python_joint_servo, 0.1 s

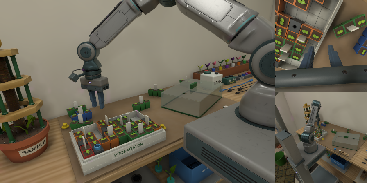R joints -18 50 30 86 -30 53 -62, 525 356 918, 0 -1 -100, 87 50 0, 32. Torso joints 557. Camera -148 527 1206, 83 -45 -34, -50 -86 -7
arm.servo_j([-0.318, 0.868, 0.532, 1.496, -0.518, 0.924, -1.081])
arm.gripper.move(0.032)
torso.move(0.557)

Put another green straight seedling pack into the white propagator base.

arm.servo_j([-0.344, 0.960, 0.565, 1.327, -0.560, 1.007, -1.261])
